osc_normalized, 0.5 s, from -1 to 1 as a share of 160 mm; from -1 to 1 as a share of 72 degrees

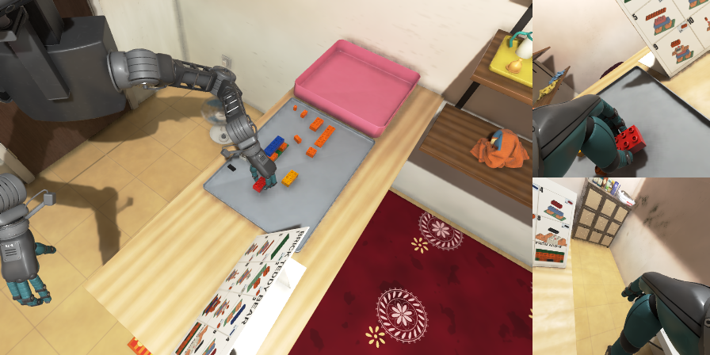R 636 10 1011, 0 0 -100, 100 0 0, 96, tips 15 -12 123, 21 106 124, 4 106 125, -13 107 122. L 361 585 824, 0 0 -100, -73 -69 0, 25, tips 15 -26 124, 23 -66 126, 7 -67 125, -10 -41 59. Base. Camera 950 424 1781, -53 16 -83, 21 98 5

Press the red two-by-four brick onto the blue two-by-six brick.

[0.000, 0.000, 0.000, 0.000, 0.000, 0.000, -1.00, 0.000, 0.000, 0.000, 0.000, 0.000, 0.000, 0.000, 0.000, 0.000, 0.000, 0.000, 0.000, -0.474, 0.243, 0.289, 0.001, -0.003, -0.007, 0.78, -0.006, 0.032, 0.025, 0.003, -0.015, 0.007, -0.001, -0.013, 0.012, 0.000, -0.014, -0.013, 0.000, 0.000, 0.000]
